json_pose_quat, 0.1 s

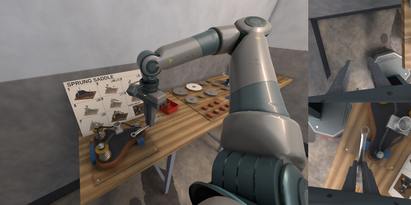R 417 -262 131, 0 1 -100, 99 11 0, 13. L 543 278 183, 0 0 -100, -14 -99 0, 44. Base. Head -38 35. Camera 124 -55 488, 64 -51 -57, -62 -79 0
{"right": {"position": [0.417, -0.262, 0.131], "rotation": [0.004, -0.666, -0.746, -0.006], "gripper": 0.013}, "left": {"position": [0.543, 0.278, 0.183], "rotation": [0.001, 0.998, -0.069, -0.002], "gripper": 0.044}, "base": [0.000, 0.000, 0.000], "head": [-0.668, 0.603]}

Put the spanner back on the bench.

{"right": {"position": [0.394, -0.324, 0.101], "rotation": [0.003, -0.691, -0.723, -0.001], "gripper": 0.000}, "left": {"position": [0.543, 0.278, 0.184], "rotation": [0.000, 0.998, -0.069, -0.002]}, "head": [-0.667, 0.603]}
